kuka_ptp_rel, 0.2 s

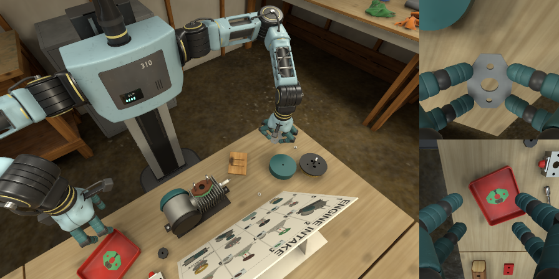R joints 119 67 -108 118 104 -92 49, 411 -265 216, 0 0 -100, 100 0 0, 53, tips 19 -35 131, 19 35 131, -19 35 131, -19 -35 131. L joints 97 82 -115 114 83 -73 62, 397 372 46, 0 0 -100, -87 -49 0, 28, tips 19 23 109, 19 -22 109, -19 -23 109, -19 24 109. Torso joints 653. Base. Camera 706 -87 723, -54 28 -79, 54 84 -7

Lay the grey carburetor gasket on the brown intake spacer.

R: GRIP(53.7)
L: PTP_REL {A1 0.86, A2 -4.89, A3 2.36, A4 2.43, A5 1.45, A6 -3.03, A7 4.31}
L: GRIP(13.3)
